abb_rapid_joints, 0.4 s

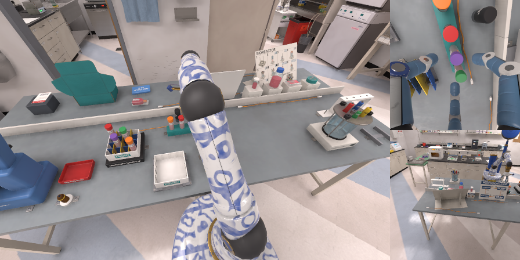R joints -22 35 -31 74 20 69 35, 622 36 187, 12 2 -99, 72 -69 7, 62, tips 0 -39 147, 34 19 146, -34 19 146. Torso joints 528. Base. Head -12 48. Camera 17 135 691, 66 -14 -74, -21 -98 0
MoveAbsJ [-22.1,35.3,-30.6,74.0,19.9,68.6,34.8], vmax, fine, tool0;
g_MoveTo 61.6;
Set_thumb [0.0,-38.7,146.7];
Set_index [33.8,19.2,146.4];
Set_middle [-33.7,19.3,146.4];
Set_torso [527.7];
Set_base [0.0,0.0,0.0];
Set_head [-12.0,47.9];

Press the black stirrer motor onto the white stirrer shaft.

MoveAbsJ [-17.5,52.9,-27.2,46.7,23.3,75.4,40.4], vmax, fine, tool0;
g_MoveTo 62.0;
Set_thumb [0.0,-38.6,146.5];
Set_index [33.9,19.1,146.3];
Set_middle [-33.6,19.4,146.2];
